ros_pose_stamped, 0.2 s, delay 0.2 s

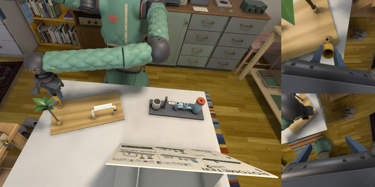R 656 -312 402, 0 0 -100, 0 -100 0, 110. L 793 -191 90, 0 0 -100, -17 -98 0, 34. Camera 1210 258 713, -63 -4 -77, -14 99 6
right_pose: {position: {x: 0.6558, y: -0.3118, z: 0.4015}, orientation: {x: -1.000, y: 0.000, z: 0.000, w: 0.000}}
right_gripper: {position: 0.1100}
left_pose: {position: {x: 0.7933, y: -0.1913, z: 0.0899}, orientation: {x: 0.996, y: -0.087, z: 0.001, w: 0.001}}
left_gripper: {position: 0.0345}

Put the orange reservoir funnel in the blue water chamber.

right_pose: {position: {x: 0.6564, y: -0.3125, z: 0.4009}, orientation: {x: -1.000, y: 0.000, z: 0.000, w: 0.001}}
left_pose: {position: {x: 0.7933, y: -0.1919, z: 0.0958}, orientation: {x: 0.996, y: -0.087, z: 0.001, w: 0.001}}
left_gripper: {position: 0.0293}
